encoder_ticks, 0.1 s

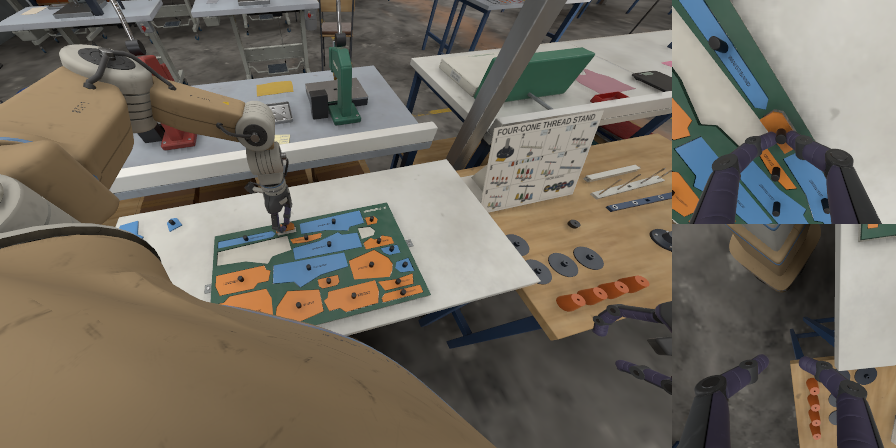R joints 118 55 -122 120 -75 9 120, 329 -357 180, 0 0 -100, 84 54 0, 34, tips 0 -26 146, 0 25 146. L joints 88 49 -114 103 -66 -5 -26, 341 345 45, -4 -2 -100, 98 21 -5, 7, tips 0 9 146, 0 -15 146. Torso joints 566. Base. Head 28 56. Camera 81 33 603, 49 26 -83, 47 -88 0
3393,2676,664,3418,1197,2152,3408,34,0,-26,146,0,25,146,3047,2611,754,3216,1300,1993,1757,7,0,9,146,0,-15,146,566,0,0,2048,2366,2685

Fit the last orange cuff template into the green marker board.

3393,2676,664,3419,1197,2152,3409,34,0,-26,145,0,26,146,3037,2610,752,3209,1309,1988,1749,0,0,5,144,0,-7,143,566,0,0,2048,2366,2685
